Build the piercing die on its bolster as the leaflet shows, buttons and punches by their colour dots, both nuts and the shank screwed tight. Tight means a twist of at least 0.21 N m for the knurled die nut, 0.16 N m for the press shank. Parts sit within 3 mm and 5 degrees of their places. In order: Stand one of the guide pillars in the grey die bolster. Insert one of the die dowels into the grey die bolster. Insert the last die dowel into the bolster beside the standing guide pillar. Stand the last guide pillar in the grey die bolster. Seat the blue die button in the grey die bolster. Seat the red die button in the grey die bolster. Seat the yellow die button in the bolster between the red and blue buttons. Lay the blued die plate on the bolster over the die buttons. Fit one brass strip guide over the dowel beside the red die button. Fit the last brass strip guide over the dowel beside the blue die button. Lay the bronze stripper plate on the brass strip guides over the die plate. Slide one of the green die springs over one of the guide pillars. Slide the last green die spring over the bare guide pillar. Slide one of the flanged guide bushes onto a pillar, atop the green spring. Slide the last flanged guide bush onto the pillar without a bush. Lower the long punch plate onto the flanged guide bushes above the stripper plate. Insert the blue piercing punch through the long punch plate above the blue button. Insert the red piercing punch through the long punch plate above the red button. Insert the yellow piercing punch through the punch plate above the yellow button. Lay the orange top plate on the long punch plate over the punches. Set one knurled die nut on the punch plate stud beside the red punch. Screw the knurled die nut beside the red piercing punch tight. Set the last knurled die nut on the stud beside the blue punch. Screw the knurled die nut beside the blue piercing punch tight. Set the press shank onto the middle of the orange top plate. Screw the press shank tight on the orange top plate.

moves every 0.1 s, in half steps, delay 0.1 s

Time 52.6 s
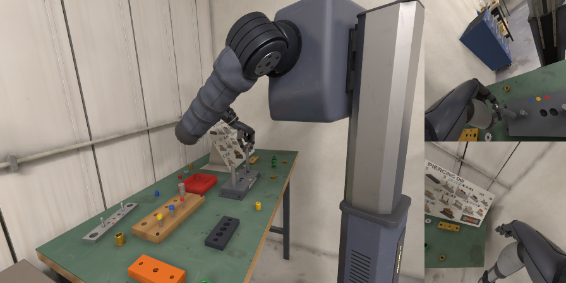C512 R607498531500600500438500579096t515488623i521606624m504606625r487607622l472604602e680435458 L533561476500600499401500513003t515466624i516441626m507455563r490458556l478458551e476525413

L502500500
L502500502
L502504502
L500506502
L500508500
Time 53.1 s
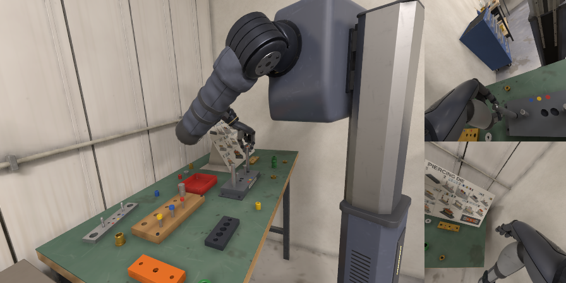C512 R607498531500600500438500579096t515488623i521606624m504606625r487607622l472604602e680435458 L533562476500600499401500513003t515466624i516441626m507455563r490458556l478458551e476525414

L500506500
hold
hold
hold
L500512498t503481494r500499500
L500524498
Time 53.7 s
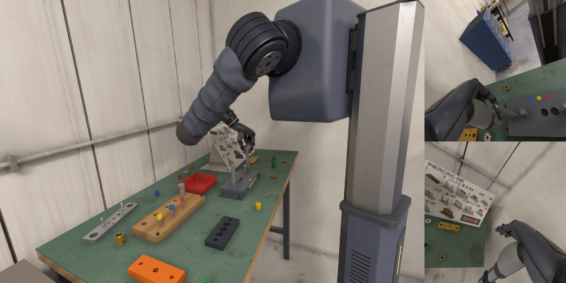C512 R607498531500600500438500579096t515488623i521606624m504606625r487607622l472604602e680435458 L533563476500600500401500513003t515466624i516441626m507455563r490458556l478458551e476526413

L498522500
L500510500
L500506498
L500506498
hold
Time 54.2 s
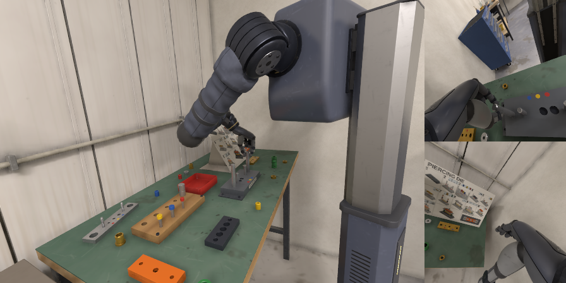C512 R607498531500600500438500579096t515488623i521606624m504606625r487607622l472604602e680435458 L533568476500600500401500513003t515466624i516441626m507455563r490457556l478458551e477527412

hold
L500502500t501491497i501510497
Lt501500500i500501500
Lt500502500i500499500
Lt500502500i500497500
Lt500503500i500496500
Lt500507500i499492500m500500502r500501502l500501501
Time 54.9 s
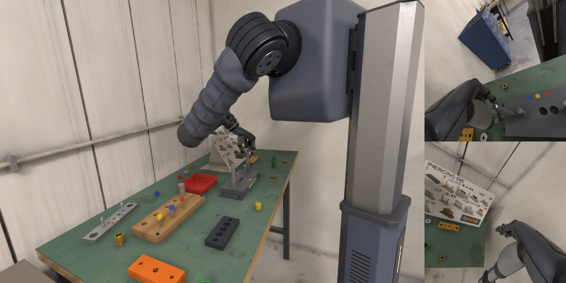C512 R607498531500600500438500579096t515488623i521606624m504606625r487607622l472604602e680435458 L533568476500600500401500513007t515468625i516438626m507455563r490457556l478458551e477527412

Lt500509500i499491500m500502506r500500504l501502505
Lm500501504r500501504l500501503
Lm499501507r500503504l501502505
Lt500501500r500503504l501501504
Lm499500505r500502504
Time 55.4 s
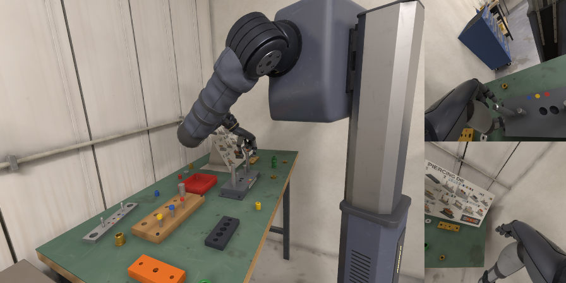C512 R607498531500600500438500579096t515488623i521606624m504606625r487607622l472604602e680435458 L533568476500600500401500513020t515477625i515429626m506457570r490459561l478460556e477527412

Lm500500502r500500502
Lm500500502r500500502l500500502
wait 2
Lr500499501
L500486500
L500464500
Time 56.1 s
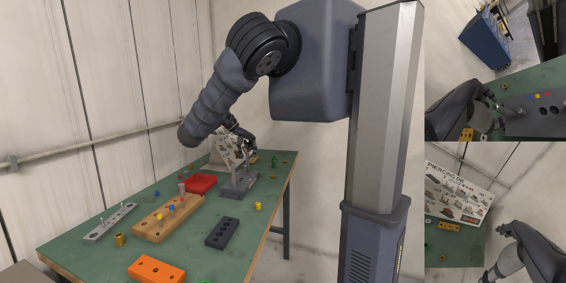C512 R607498531500600500438500579096t515488623i521606624m504606625r487607622l472604602e680435458 L533568476500600499401500513020t515478625i515428626m506457573r490460566l479461560e477527412

L485448495500494500500
L460444488500484500500
L431458479500478500500
L408482473500474500500e441488439
L398500469498472500500
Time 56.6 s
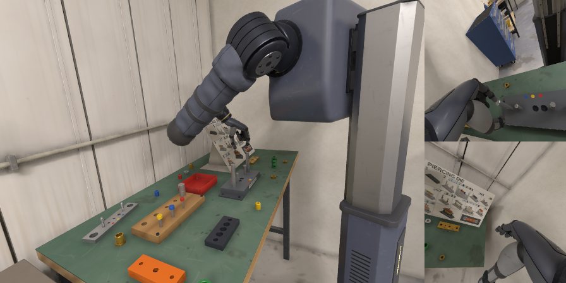C512 R608498531500600500438500579096t515488623i521606624m504606625r487607622l472604602e680435458 L525556474500600500400500503020t515478625i515428626m506457574r490460566l479461560e470524408

L396510468498472500500
L398516471500474500500
L398518471500474500500
L398518471500474500500
L398518469500474500500
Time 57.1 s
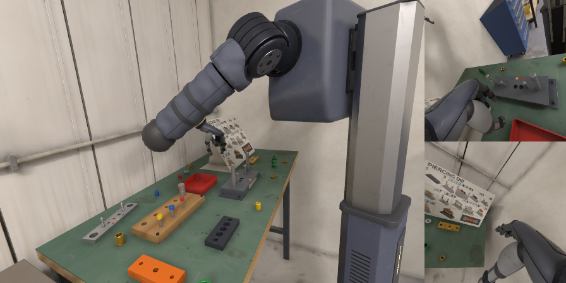C512 R608498531500600500438500579096t515488623i521606624m504606625r487607622l472604602e680436458 L494559464500600500403500475020t515478625i515428626m506457574r490460566l479461560e458522387

L398518469500472500500
L398518471500472502500
L398518471500474502500
L398518471500474500500
L398518469500472500500
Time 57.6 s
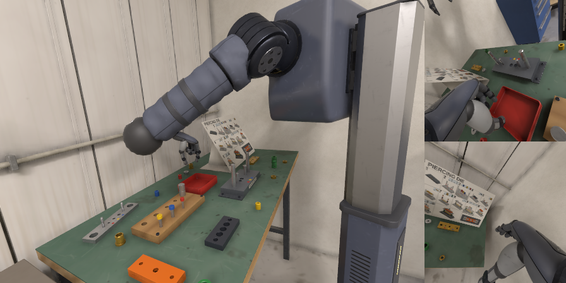C512 R607498531500600500438500579096t515488623i521606624m504606625r487607622l472604602e680436458 L466564456500600500413500451020t515478625i515428626m506457574r490460566l479461560e453519371

L398520469500472500500
L400524471500472502500
L402536471500474502500
L417548477500476500500
L437556481500476500500e503504496
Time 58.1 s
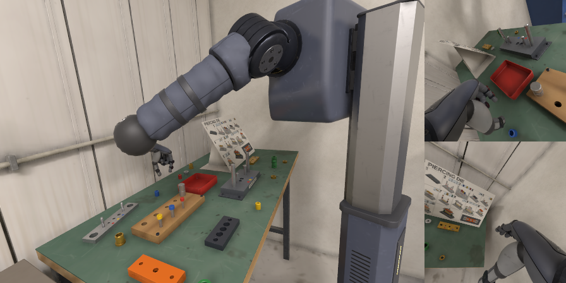C512 R607498531500600500438500579096t515488623i521606624m504606625r487607622l472604602e680436458 L439572447501600500428500431020t515478625i515428626m506457574r490460566l479461560e451517362

L458556487500480502500
L477552493500486502500
L492536498502492502500
L500516500500496502500
L500502500
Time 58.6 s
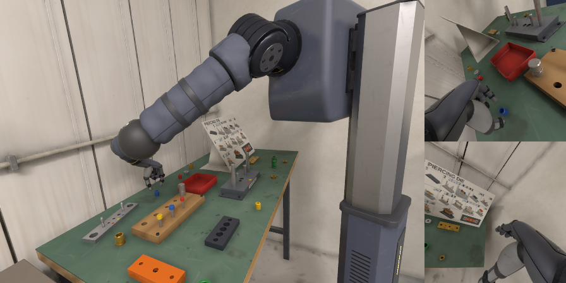C512 R607498531500600500438500579096t515488623i521606624m504606625r487607622l472604602e680435458 L431584445500600500438500421020t515478625i515428626m506457574r490460566l479461560e453520363

hold
hold
L500512502502500500500
L498526502
L500530502
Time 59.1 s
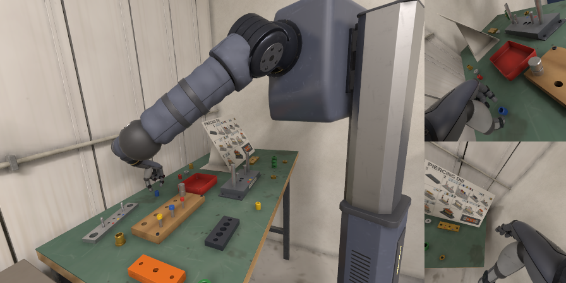C512 R607498531500600500438500579096t515488623i521606624m504606625r487607622l472604602e680435458 L431586445500600500439500421020t515478625i515428626m506457574r490460566l479461560e454520363

L500524502
L500514500
hold
hold
hold
Lt500494500i500508500
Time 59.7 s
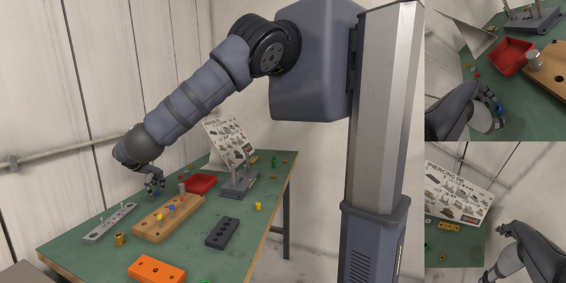C512 R607498531500600500438500579096t515488623i521606624m504606625r487607622l472604602e680435458 L431590445500600500439500421020t515478625i515428626m506457574r490460566l479461560e455522365

hold
Lt500494500i501508500
Lt500495500i501508500
Lt500495500i501508500
Lt500495499i501508499
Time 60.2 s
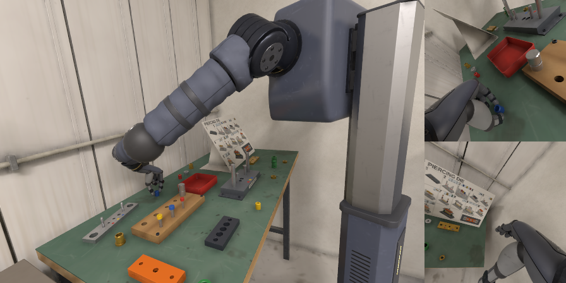C512 R607498531500600500438500579096t515488623i521606624m504606625r487607622l472604602e680435458 L431590445500600500439500421007t515470625i516439626m506457574r490460566l479461560e455522365

Lt500497499
Lt500491497i501510496m500500499r500500498l500500498
Lt501485495i502515494m500500497r500500497
Lt502482494i503516493l501500497
Li503516494m500500497r500500497
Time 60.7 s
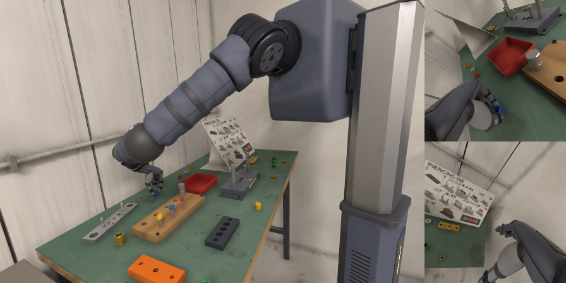C512 R607498531500600500438500579096t515488623i521606624m504606625r487607622l472604602e680435458 L431590445500600500439500421005t515469624i516442626m506456572r490460564l479461558e455522365

Lm500500497r500500497l501499497
Lt501484495m500500497
Lm500500497r500500497l500500498
Lt502484495m500500497l500500498
L500490500500498500500m500500497r500500497l500500498
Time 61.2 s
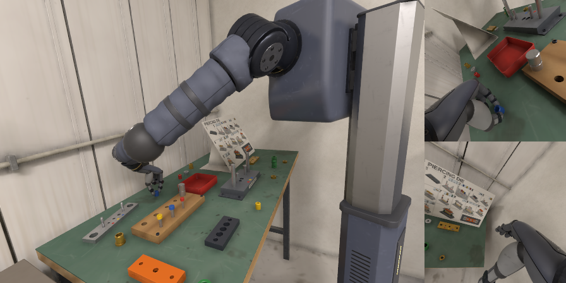C512 R607498531500600500438500579096t515488623i521606624m504606625r487607622l472604602e680435458 L431590445500600500439500421004t515468624i516442626m506456568r491460560l479460555e455522365

L502472500500496500500
L512452500500490500500m500500497r499499498l500499498
L528436504500482500500
L551436509500476500500
L577444512500472500500m500499499r500499499l500499499
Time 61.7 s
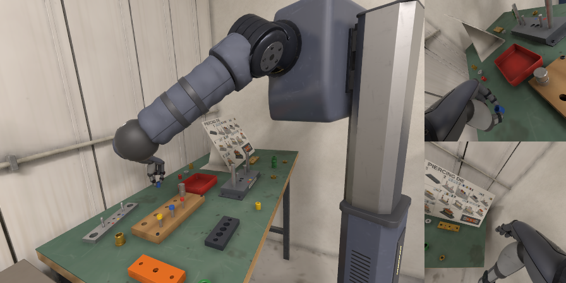C512 R607498531500600500438500579096t515488623i521606624m504606625r487607622l472604602e680435459 L435579446500600500447500415005t515468624i516442626m506456564r490459557l479459552e453520359

L595458516500470498500
L603472517500470498500
L607482518500470498500t503484495r500498499
L609486519500470498500
L608488520500470498500
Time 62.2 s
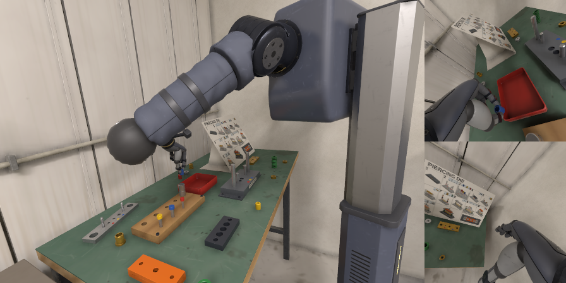C512 R607498531500600500438500579096t515488623i521606624m504606625r487607622l472604602e680435459 L461570451500600500472500404005t516468624i516442626m506455563r490457556l478458551e454518349

L607488518500470500500
L607488518500468500500
L606486520500468500500
L606488520500470500500
L604488520500470500500
